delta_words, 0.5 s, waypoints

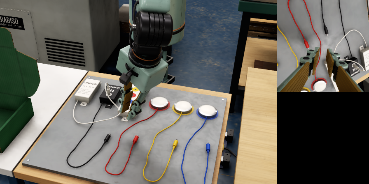R -38 739 924, -21 95 23, -67 -31 68, 22. Base. Camera 853, -1 59 81, 100 1 0

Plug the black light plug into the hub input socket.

R left 46 down 20 near 56 tipaway 8 ccw 16 tipright 22 B500500500
